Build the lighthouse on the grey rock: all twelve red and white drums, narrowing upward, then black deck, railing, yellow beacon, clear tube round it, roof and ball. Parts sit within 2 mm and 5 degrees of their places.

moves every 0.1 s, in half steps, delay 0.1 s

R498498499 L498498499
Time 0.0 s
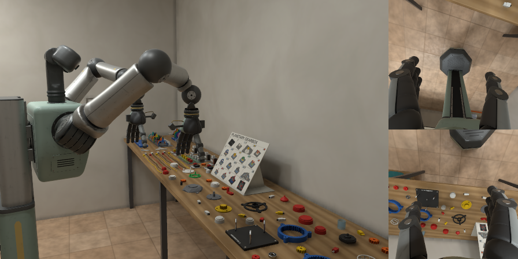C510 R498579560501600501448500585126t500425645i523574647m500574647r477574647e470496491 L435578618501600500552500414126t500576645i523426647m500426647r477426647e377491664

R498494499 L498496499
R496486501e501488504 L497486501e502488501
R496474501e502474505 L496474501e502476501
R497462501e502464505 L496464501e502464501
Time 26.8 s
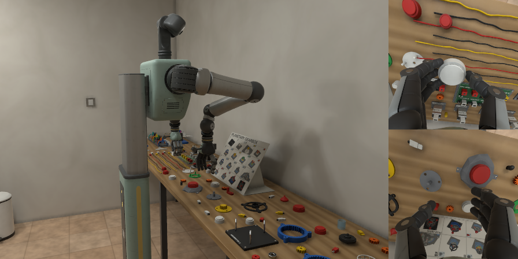C510 R524623661500600500442500582070t500455645i523543647m500544647r477543647e572520617 L471627786501600500456500590050t500532645i523473646m500465647r477474646e414508777

R594488440 L545470404t500489498r500501500
R593490442 L545482399499500502500
R594494440 L541490396
R596496439499500502500 L539492391
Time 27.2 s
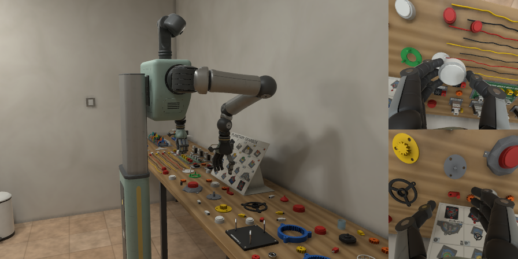C510 R547621647500600500442500582070t500455645i523543647m500544647r477543647e578514594 L482622762500600501456500590050t500533645i523473646m500465647r477473646e422510780

R594498440 L535496391
R592500439 L533498391
R594504440 L529502389
R596504441 L525506388e621534507
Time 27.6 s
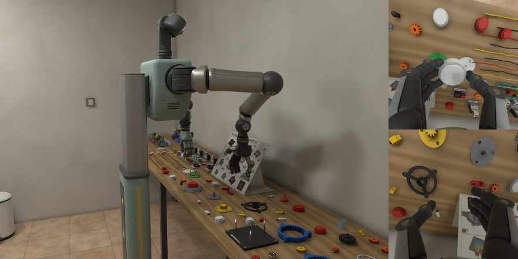C510 R566621636499600500442500582070t500455645i523543647m500544647r477543647e577510574 L489622741500600501456500590050t500533645i523473646m500465647r477473646e440516784

R593506442 L522508391
R594510440 L522510391
R594512440 L517514387
R594512440 L516514389t500489498i500503500
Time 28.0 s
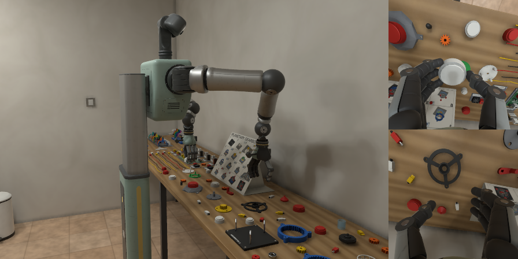C510 R587624623499600500442500582070t500455645i523543647m500544647r477543647e575509564 L494625717500600500456500590050t500533645i523473646m500465647r477473646e470526780

R594512440e497498486 L515516386e653552429
R593514442e499500496 L513520388e658534408
R590516443e501508504 L511520391i500503499e649520392
R588518444e502514511 L506520394e627518384
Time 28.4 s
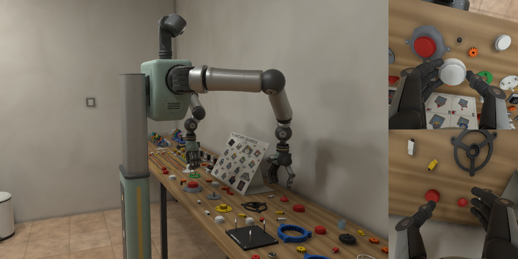C510 R608627610499600500442500582070t500455645i523543647m500544647r477543647e574510561 L497629693501600500456500590050t500533645i523473646m500465647r477473646e503534761

R574514452e504514518 L505518408e593516395
R554510466e503516516 L503514433e561506418
R530504481e502518511 L497508461e538496448
R510500495 L497502484
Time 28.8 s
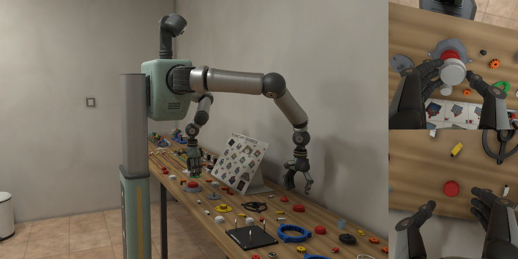C510 R622630601499600500442500582070t500455645i523543647m500543647r477543647e575513563 L499633677501600500456500590050t500533645i523473646m500465647r477473646e519536742

hold
hold
hold
hold
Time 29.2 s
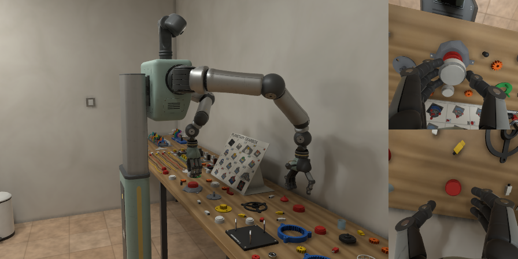C510 R621630602500600499442500582070t500455645i523543647m500543647r477543647e575513564 L499633677501600500456500590050t500533645i523473646m500465647r477473646e520536742

hold
R496496501
hold
hold
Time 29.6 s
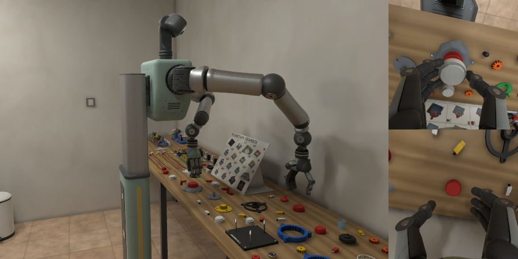C510 R621630602500600499442500582070t500455645i523543647m500543647r477543647e575513563 L499633677500600500456500590050t500533645i523473646m500465647r477473646e520536742

hold
R498520499t500503500i500497500m500497500r500497500 L499518502
R498544499t500506500 L499538502
R496568499t500501500i500499500m500499500r500499500 L499544502
R498580499t500503500i500498500m500498500r500498500 L499540502500500500500
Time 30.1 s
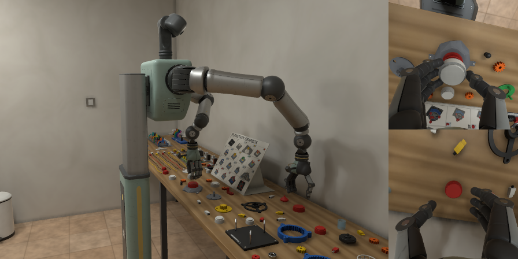C510 R621639601500600499442500582065t500458645i523541647m500541647r477541647e575519567 L499640677500600500456500590050t500533645i523473646m500465647r477473646e517540742

R496570501t500499500i500499500m500499500r500499500 L499530502
R497546501 L498518499
R498522499 L498508499
hold
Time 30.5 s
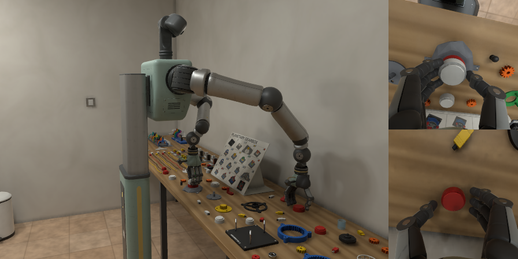C510 R621651601500600499442500582065t500458645i523540647m500541647r477540647e574528571 L499644677500600500456500590050t500533645i523473646m500466647r477474646e516543743

R497498501
hold
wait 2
R497496501
hold
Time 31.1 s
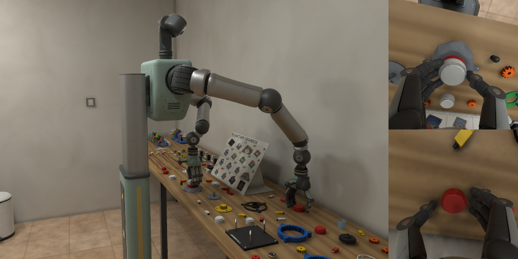C510 R621651601500600499442500582065t500458645i523540647m500541647r477540647e574528572 L499644677500600500456500590050t500533645i523473646m500466647r477474646e515543743

R497496501
hold
hold
L497498501
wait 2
L498500499
Rt500501500i500499500m500499500 Lt500490498m500511498
R496498499t500505500i500496500m500496500r500496500 Lt500496500i500501500m500505500
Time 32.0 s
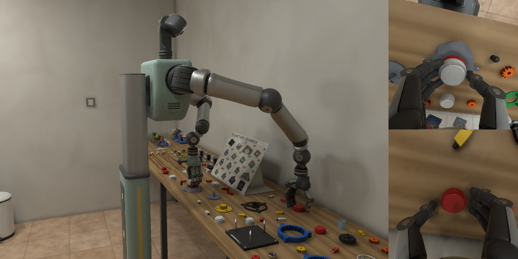C510 R621651601500600499442500582064t500458645i523540647m500540647r477540647e574528571 L499644677500600500456500590051t500533645i523473646m500465647r477474646e516543743

R497498497503500499500t500508500i500492500m500492500r500492500 L496500501t500501500i500499500m500499500r500499500
Rt500511500i500490500m500490500r500489500
R496498499t500503500i500498500m500498500r500498500 Lt500501500i500499500m500499500
Rt500513498i500493499m500493499r500493499 Li500499500r500498500
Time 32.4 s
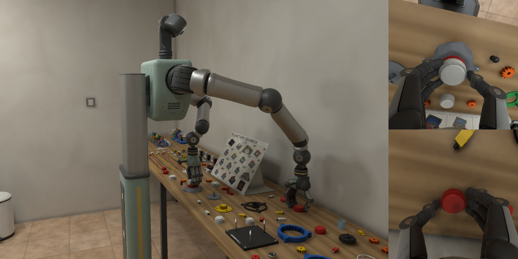C510 R621651601500600501442500582050t500466645i523533647m500534647r477532647e574528570 L499644677500600500456500590054t500535645i523472646m500464647r477473646e516543743

Rt500524493i500488497m500487497r500488497 Lt500502500i500497500m500498500r500497500
Rt500533487i500482495m500480495r500483495 L497488501t500506500i500492500m500494500r500491500
R497494501t500526490i500488497r500488497 L497474501t500510500i500488501m500490500r500487501
R498478499t500523492m500480496r500488497 L499454504500510500500t500507500m500493500
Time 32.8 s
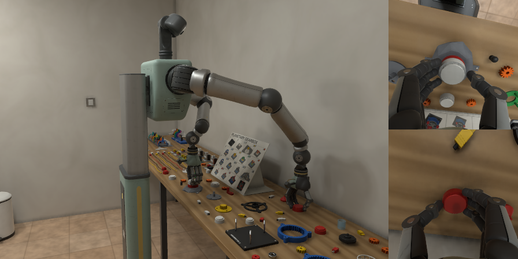C510 R621650601500600501442500582045t500472644i523525645m500535647r477526646e574527570 L499641677500600500456500590064t500540645i523465646m500459647r477465646e516542743

R498460499t500518495i500493499m500483497r500491498 L500438506502520501500m500497500
R490440505t500515496i500494499m500484497r500493498 L503438520500526500500i500497500m500501500
R481424512t500514497i500495500m500485498r500494499 L506448536500526500500m500502500
R462422523t500512497i500496499r500495499 L510464557500526500500m500503500r500499500
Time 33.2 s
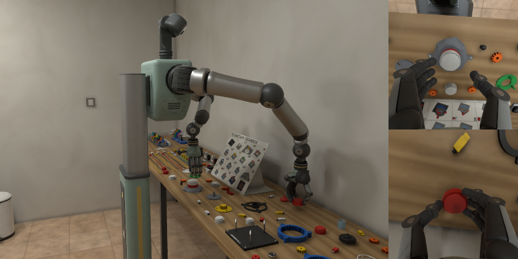C510 R619636602501600501442500582046t500471644i523525646m500535647r477526646e574519564 L500628683500600500475500597070t500543645i523459647m500456647r477459647e518532747

R442432537t500512497i500497499m500484497 L514480573500526500500m500502500e452450576
R424452545t500511498i500498500m500487498r500496500 L517492583500526500500
R415468553t500510498r500497500e499482496 L521498584500526500500
R408482554t500509498i500499500e505492510 L522498587500528500500
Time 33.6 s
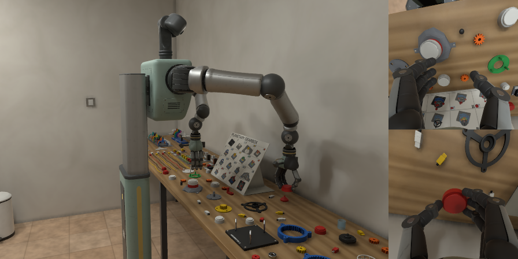C510 R602627613501600501442500582047t500470645i523526646m500535647r477526646e573513558 L505626701500600500494500600068t500543645i523459647m500458647r477458647e504522764

R410490555t500508498m500489498r500498499 L523498585500528500500
R408496554m500490499 L524500583500528500500
R408498556t500507499i500500499 L525500583500528500500
R408500554m500487498 L525500583500526500500
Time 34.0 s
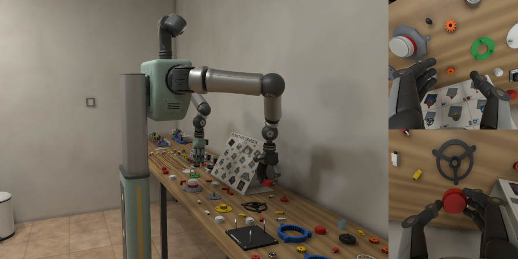C510 R582627625501600501442500582047t500470645i523526646m500535647r477526646e574514562 L510626719500600500515500599068t500544645i523459647m500458647r477458647e488516776

R408498554i500499500r500498500e512510551 L526502582500526500500e434494530
R408498554t500509498 L527502584501528498500
R410498555 L525502583501528498500
R408500554m500488498 L531498581500528500500
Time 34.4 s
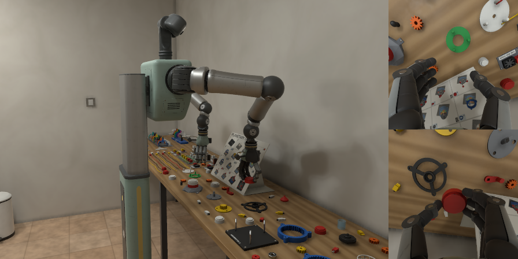C510 R565627636500600500442500582047t500469645i523526646m500534647r477526646e577517574 L516627736500600500532500595068t500544645i523459647m500458647r477458647e475514781

R408500554t500508498m500490498r500499500 L531498579502526501500
R409500552m500491498 L533498580503526499500
R411498553i500501500m500490498e496518590 L534496578501528498500
R409498552t500507499m500489498 L536494577500528500500
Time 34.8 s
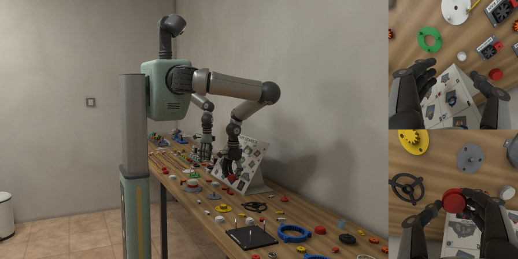C510 R542627650500600501442500582047t500469645i523526646m500534647r477526646e577522591 L524627756500600500553500585068t500544645i523459647m500458647r477458647e471511782

R409498552m500488498 L538494577500526500500
R409500552i500499500 L545494571501526498500
R409500552e468502612 L554496564503528499500
R408500554500500500500e461494616 L563502556502528501500e552510485
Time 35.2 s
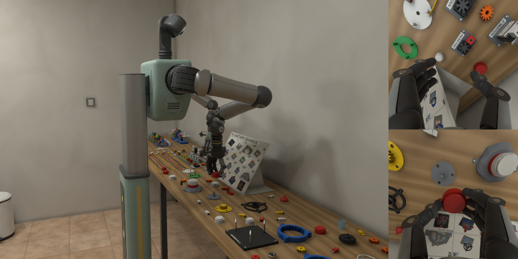C510 R522627662500600500442500582047t500469645i523526646m500534647r477526646e572525614 L535626772500600500570500572068t500544645i523459647m500458647r477458647e475510781

R411500553m500490498r500500499e453510602 L568508548500526500500e563516478
R412502551e447524589 L568514537501526498500
R417502547e446522579 L565514525503526499500
R432500537 L554512515503522499500
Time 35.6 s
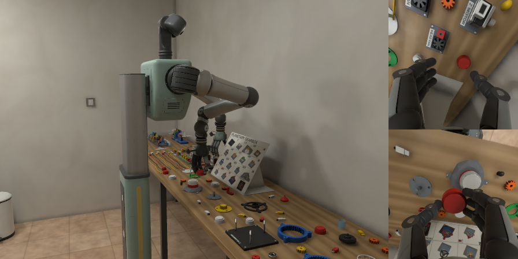C510 R504628674500600500442500582047t500469645i523526646m500534647r477527645e561529634 L550630780500600500582500557068t500544645i523459647m500458647r477458647e488513776

R451500525t500508498m500489498r500499501 L540506508501516498500
R472500513i500499500 L518502502500510500500
L504500499
Rm500490498r500499500
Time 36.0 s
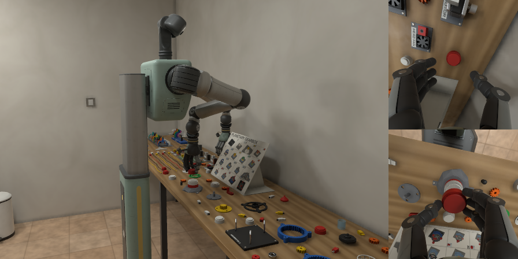C510 R499628677500600500442500582047t500469645i523526646m500534647r477526646e556530640 L554631781500600500586501552068t500544645i523459647m500458647r477458647e494515773

Rm500491498 L499498497
Rt500507499
hold
Rt500506499m500490499
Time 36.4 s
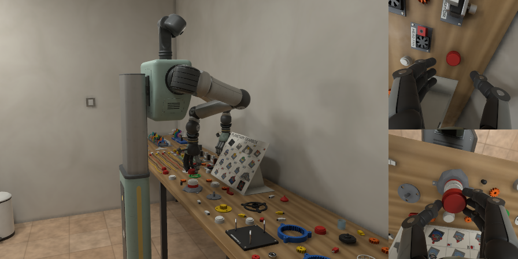C510 R499628677500600500442500582047t500469645i523526646m500534647r477526646e556530640 L554631781500600500586500552068t500544645i523459647m500458647r477458647e494515773

R501500496 L498496495
R502500494r500500499
Rm500491499
Ri500500499m500491498
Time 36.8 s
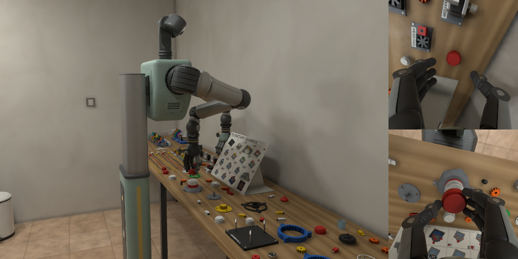C510 R499628676500600500442500582047t500469645i523526646m500534647r477527646e556531640 L554630781500600500586500552068t500544645i523459647m500458647r477458647e494515773

Rm500489498
R496506499t500507499i500499500 L498506499t500498500i500503500m500503500r500503500
R496524499t500509498m500488498r500499501 L500526500i500501500m500501500r500501500
R497536497i500498500 L501550498t500488498i500506499m500506499r500506499
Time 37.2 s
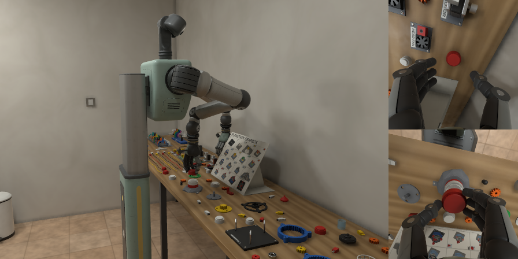C510 R499632676500600500442500582047t500469645i523526646m500534647r477527646e556532640 L554635781500600500586500552065t500542645i523460647m500459647r477460647e495517772

R499540497r500498500 L503572499t500498500i500502500m500502500r500502500
R499536497t500508498i500499500m500491498r500499500 L502580501t500496500i500503500m500503500r500503500
R499524497t500507498 L501564498t500502500i500500501m500501500r500500501
R499514497 L499538497t500501500
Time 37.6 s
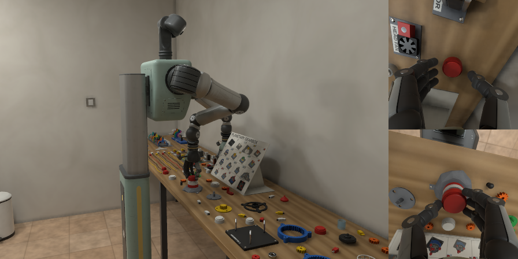C510 R499638676500600500442500582047t500469645i523526646m500534647r477526646e554537639 L555649781499600500586501552058t500538645i523463647m500462647r477463647e500528766

Rt500506499 L497514497
R499500497t500507499m500489498
Rt500508498m500488498 Li500500499r500500499
R499500497
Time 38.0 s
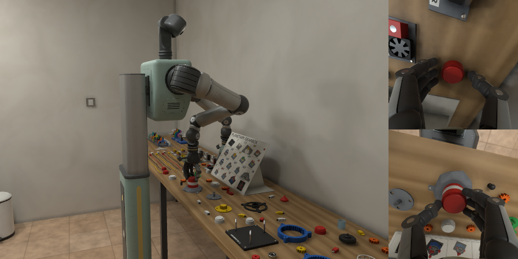C510 R499639676500600500442500582047t500469645i523526646m500534647r477526646e554537639 L554651781500600500586500552059t500539645i523463646m500463647r477462646e500529766

Rm500489498
Rt500507499m500490499 Lt500499500i500501500m500501500r500501500
Rt500503500m500496500 L499498497t500496500i500505500m500504500r500505500
R499498497t500499500i500501500m500501500r500501500 L499498497501500498500t500492500i500508500m500508500r500508500
R501498498499500497500 L499498497t500489500i500510500m500511500r500510500
Rt500499500m500501500 Lt500494499i500503500m500503500r500503500
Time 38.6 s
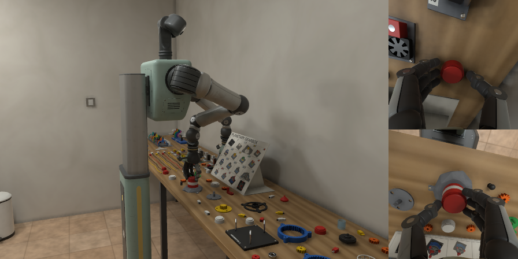C510 R499639676501600500442501582050t500467645i523526646m500535647r477527646e554537639 L555652781500600500586500552045t500532645i523471646m500470647r477470646e500529766

R498500499500500500500t500499500i500502500r500502500 L499498497t500483495i500508498m500509498r500509498
R499498497t500498500i500503500m500502500r500503500 L499498497t500472490i500513497m500515496r500513497
R499486497t500494500i500508500m500506500r500508500 L499496497t500470488i500515496m500520495r500515496
R499472497500498500500t500491500i500512500m500508500r500511500 L499494497i500513497m500526493r500512497
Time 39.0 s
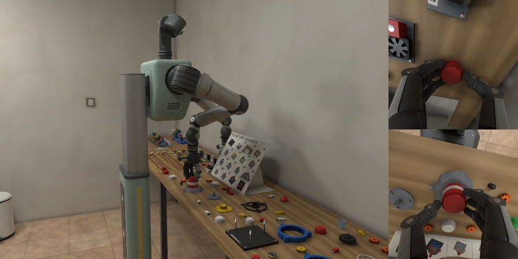C510 R499638676500600500442500582054t500465645i523530646m500537647r477530647e554537639 L555652781500600500586500552041t500526643i523477645m500467647r477477645e500529766

R506462502500488500500i500511500r500510500 L497482497t500476491i500512497r500510497
R517458506500474500500 L496468499t500480493i500510498m500524494r500508498
R540466514500466500500m500500499e520452497 L498448499t500482494i500508498m500521495r500506499
R560476522500464500500m500498499 L499430497t500483495i500507498r500505499
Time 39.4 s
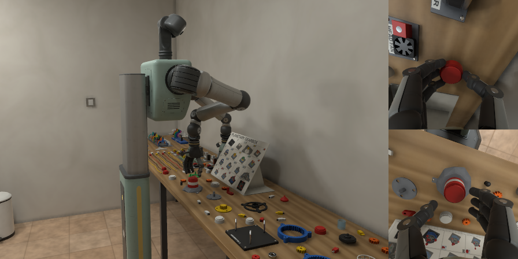C510 R504630678500600500430500571067t500458645i523540646m500543647r477540647e557529639 L554645781501600500586499552041t500526644i523477645m500467647r477478645e498525769

R575488529500464500500 L499422497t500484496i500506499m500520496
R580496533500464500500 L499422497t500485496i500505499m500519496r500504499e488450515
R578500530500466500500m500499500 L499434497t500486496i500504499m500518496r500503499
R573504528502466501500 L497452497t500487496i500503499m500514497r500502500
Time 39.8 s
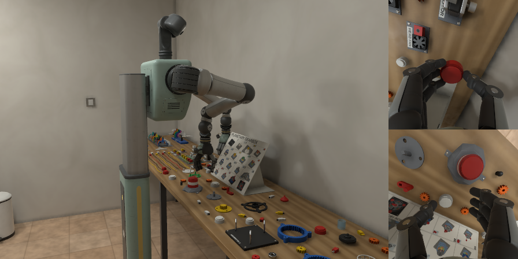C510 R523629686500600500412500547065t500458645i523540646m500541646r477540647e561522636 L554629781501600500586499552042t500527644i523477646m500468647r477478645e493514773

R556506522502470501500 L497474497t500488497r500501500
R540504514500478500500 L499488497t500489497i500502499m500515497
R521502507500488500500
R506498500501496498500 Lt500490498
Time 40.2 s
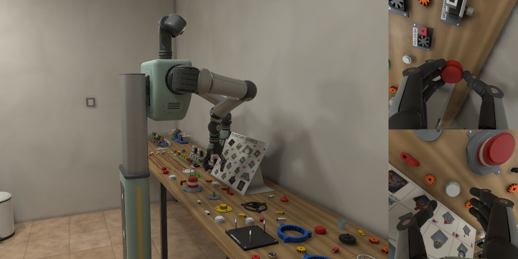C510 R530630689500600500406500534065t500458645i523540646m500541646r477540647e562520635 L554626781501600500586500552042t500527644i523477645m500468647r477477645e493512774

hold
Lr500501500
hold
hold
R499522497t500501500i500499500 Lt500490497i500501500m500514497
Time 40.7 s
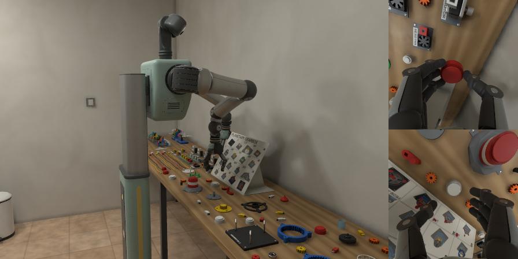C510 R530630689501600500406501534065t500458645i523540646m500541646r477540647e562520635 L554626781500600500586500552042t500528645i523477645m500468647r477477646e493512774

R500546500t500504499i500498500m500498500r500498500
R500570500t500501500i500499500r500499500e486560497 Lt500491498
R501582498t500503500i500498500m500498500r500498500e480570497 Lr500500499
R499572496t500499500i500500501r500499500e479560499
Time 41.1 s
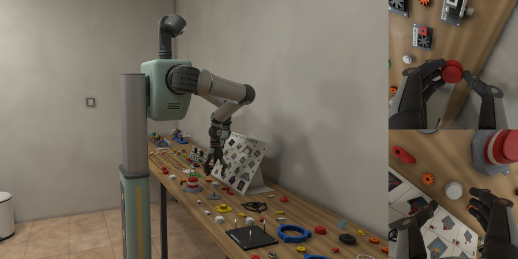C510 R531642689500600500406500534062t500460645i523539646m500540646r477539647e559531636 L554627781500600500586500552042t500528645i523477645m500468647r477477646e493512774

R499548497e487540495
R497524497t500499500e493526495
hold
Ri500500499 Lt500489497r500501500
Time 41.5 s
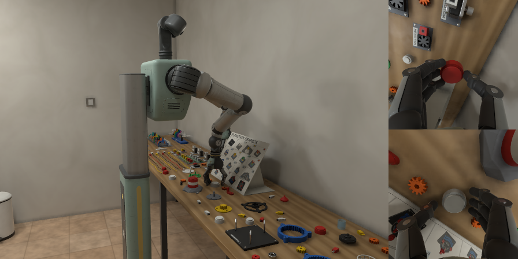C510 R531651689501600500406501534062t500459645i523539647m500539646r477539647e557537635 L554626781500600500586500552043t500528645i523477645m500468647r477477645e493512774

hold
Rt500502500i500498499m500498500r500498500
R501498498t500505500i500495500m500495500r500495500
R501500496501500503500t500509500i500492500m500492500r500492500
Rt500511500i500489500m500490500r500490500
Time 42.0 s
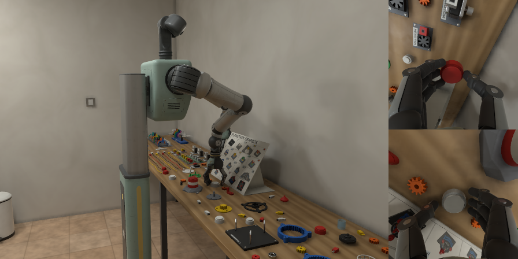C510 R531651689500600500406500534051t500465645i523533646m500534646r477533647e558537634 L554627781500600500586500552042t500528645i523477645m500468647r477477645e493512774

Rt500508499i500496500m500496500r500496500
Rt500499500i500500501m500500501
Rt500498500i500499500r500498500
R499496497t500507498i500497499m500496499r500496499
R499492497t500521495i500489498m500489498r500490498
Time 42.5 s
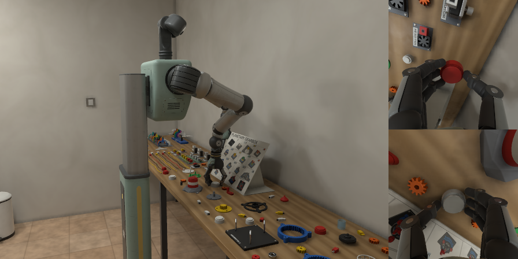C510 R531651689499600500406499534048t500467645i523529646m500533647r477528646e558537634 L554627781500600500586500552042t500528645i523477645m500468647r477477645e493512774

R499476497t500532489i500484496m500483496r500485496
R499458497t500530488i500486496m500479494r500486496
R503432497t500525490i500489497m500477494
R510414497t500520494i500492499m500483497r500490498
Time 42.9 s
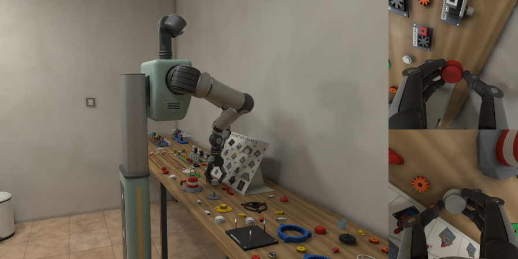C510 R531644689500600500406499534043t500473644i523524645m500534647r477524646e561532633 L554627781500600500586500552042t500528645i523477645m500468647r477477645e493512774

R525410494t500516495i500494499m500485497r500492498
R537420492t500514497i500495499m500487498r500493499e526442482
R541444491t500512497i500496499m500488498r500494499
R537470492t500510497i500497499r500495499
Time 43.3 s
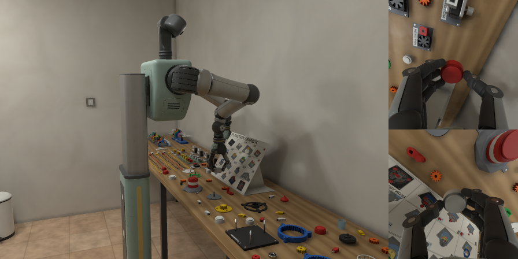C510 R538625688500600501406499534044t500472644i523524646m500534647r477525646e566520629 L554626781500600500586500552042t500528645i523477645m500468647r477477645e493512774

R521488495t500509498i500498500m500489498r500496499
Rt500508498i500499500
Rm500487497r500497499
R499498497t500508498
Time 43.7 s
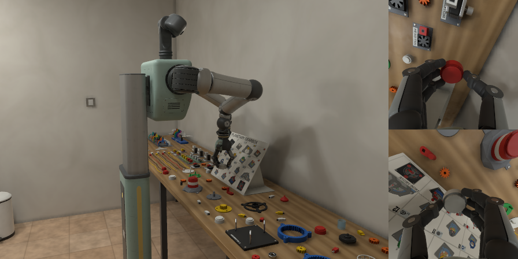C510 R541624688499600500406499534044t500471645i523524646m500534647r477525646e567519627 L554627781500600500586500552042t500528645i523477645m500468647r477477645e493512774

Rm500488498 B499500501
B492497508
B480491520
B467484533
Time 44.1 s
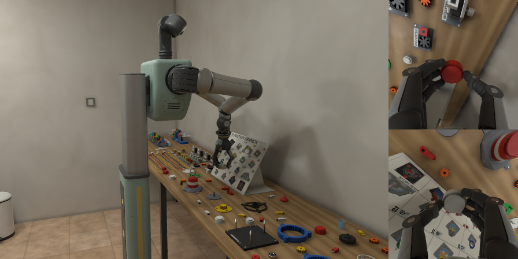C510 R538625688499600500405499531045t500471645i523524646m500533647r477524646e564519628 L548628782500600500584500554042t500528645i523477645m500468647r477477645e485512772

B457480543
B450477549
B449476550
B453477548
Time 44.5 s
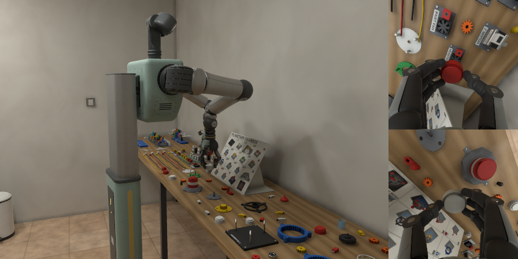C510 R512623681500600500402500517045t500471645i523524646m500533647r477524646e549519627 L509626776501600500576499566042t500528645i523477645m500468647r477477645e450512759

B460481541
B471486530
B484493517
hold
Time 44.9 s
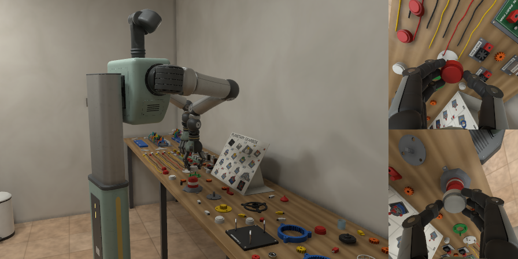C510 R498624676500600500400500508045t500471645i523524646m500533647r477524646e539519625 L487626770501600500569499572042t500528645i523477645m500468647r477477645e429513746

hold
hold
hold
Lt500490498i500503500m500515497
